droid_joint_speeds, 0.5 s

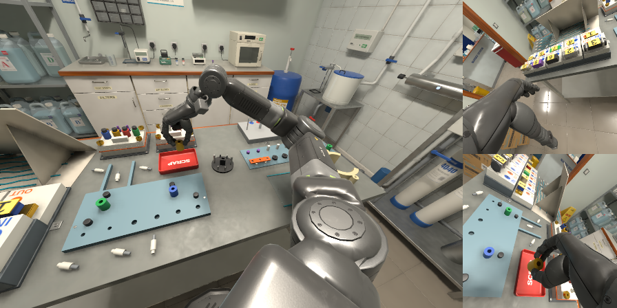R joints 77 65 -49 108 92 -77 -2, 479 -267 157, 2 3 -100, 74 67 3, 19, tips 15 30 124, 23 64 125, 6 64 125, -10 41 57, -22 41 51. L joints 74 112 -23 101 110 -96 2, 260 523 329, 0 0 -100, -100 0 0, 96, tips 15 12 123, 21 -106 124, 4 -106 125, -13 -107 122, -28 -104 102. Torso joints 228. Base. Head -48 38. Camera 100 -64 473, 46 -59 -66, -74 -67 8

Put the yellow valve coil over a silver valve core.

[0.17, -0.40, -0.09, -0.78, -0.39, -0.04, 0.00, 0.95, 0.000, 0.000, 0.000, 0.000, 0.000, 0.000, 0.000, 0.000, 0.000, -0.002, 0.005, -0.003, -0.001, 0.003, -0.001, 0.00, 0.00, 0.00, 0.00, 0.00, 0.00, 0.00, 0.00, 0.000, 0.000, 0.000, 0.000, 0.000, 0.000, 0.000, 0.000, 0.000, 0.000, 0.000, 0.000, 0.000, 0.000, 0.000, 0.000, 0.000, 0.000, 0.000, 0.00, 0.00]
